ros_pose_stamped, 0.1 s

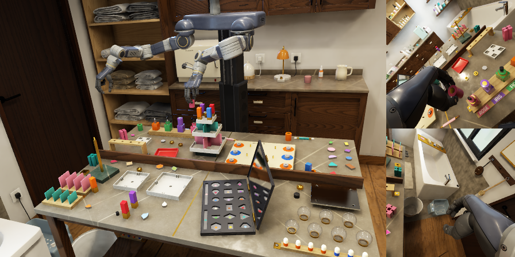R 585 -419 272, 1 0 -100, 94 -34 1, 26, tips 15 26 124, 23 67 126, 6 67 125, -10 40 66, -22 39 60. L 375 64 220, 4 2 -100, -98 -17 -5, 23, tips 15 -26 124, 24 -65 125, 6 -63 125, -10 -42 56, -22 -42 51. Base. Camera 1541 1138 752, -67 -62 -40, -65 76 -9
right_pose: {position: {x: 0.5851, y: -0.4194, z: 0.2720}, orientation: {x: 0.817, y: 0.576, z: 0.003, w: 0.005}}
right_gripper: {position: 0.0260}
right_thumb: {thumb_x: 0.0146, thumb_y: 0.0261, thumb_z: 0.1245}
right_index: {index_x: 0.0235, index_y: 0.0668, index_z: 0.1256}
right_middle: {middle_x: 0.0063, middle_y: 0.0674, middle_z: 0.1253}
right_ring: {ring_x: -0.0102, ring_y: 0.0403, ring_z: 0.0660}
right_little: {little_x: -0.0215, little_y: 0.0386, little_z: 0.0596}
left_pose: {position: {x: 0.3752, y: 0.0642, z: 0.2197}, orientation: {x: -0.765, y: 0.644, z: -0.010, w: 0.023}}
left_gripper: {position: 0.0228}
left_thumb: {thumb_x: 0.0155, thumb_y: -0.0262, thumb_z: 0.1242}
left_index: {index_x: 0.0238, index_y: -0.0654, index_z: 0.1250}
left_middle: {middle_x: 0.0061, middle_y: -0.0628, middle_z: 0.1250}
left_ring: {ring_x: -0.0104, ring_y: -0.0424, ring_z: 0.0559}
left_little: {little_x: -0.0220, little_y: -0.0418, little_z: 0.0509}
base: {forward: 0.0000, left: 0.0000, turn_left: 0.000}

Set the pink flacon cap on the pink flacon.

right_pose: {position: {x: 0.5846, y: -0.4199, z: 0.2716}, orientation: {x: 0.817, y: 0.576, z: 0.004, w: 0.005}}
right_thumb: {thumb_x: 0.0148, thumb_y: 0.0268, thumb_z: 0.1245}
right_middle: {middle_x: 0.0062, middle_y: 0.0670, middle_z: 0.1253}
right_ring: {ring_x: -0.0103, ring_y: 0.0410, ring_z: 0.0652}
right_little: {little_x: -0.0213, little_y: 0.0386, little_z: 0.0596}
left_pose: {position: {x: 0.3742, y: 0.0637, z: 0.1787}, orientation: {x: -0.765, y: 0.644, z: -0.010, w: 0.023}}
left_gripper: {position: 0.0078}
left_thumb: {thumb_x: 0.0166, thumb_y: -0.0473, thumb_z: 0.1181}
left_index: {index_x: 0.0219, index_y: -0.0565, index_z: 0.1227}
left_middle: {middle_x: 0.0057, middle_y: -0.0523, middle_z: 0.1204}
left_ring: {ring_x: -0.0106, ring_y: -0.0427, ring_z: 0.0557}
left_little: {little_x: -0.0215, little_y: -0.0417, little_z: 0.0510}
